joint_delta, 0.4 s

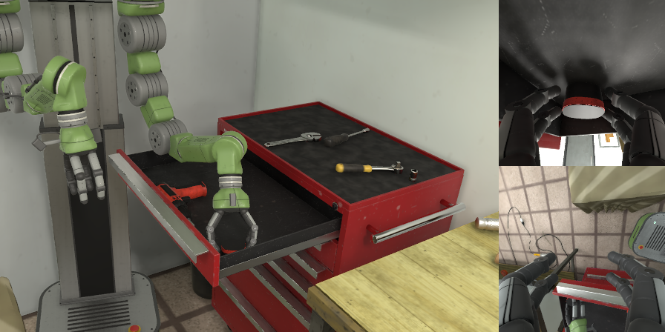R joints -23 14 80 24 133 130 -40, 598 18 217, 24 10 -97, -93 -25 -26, 78, tips 18 -47 147, 18 47 147, -18 47 147, -18 -47 147. L joints 24 7 27 77 165 100 29, 615 358 31, 51 -7 -86, 14 99 0, 65, tips 19 41 147, 18 -40 147, -18 -41 147, -18 39 146. Torso joints 768. Camera 1653 55 786, -86 28 -44, 28 96 6

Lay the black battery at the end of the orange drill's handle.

R500500500500500500500501t500500500i500500500m500500500r500500500 L500513472518498503500486t500492500i500508500m500508500r500498501
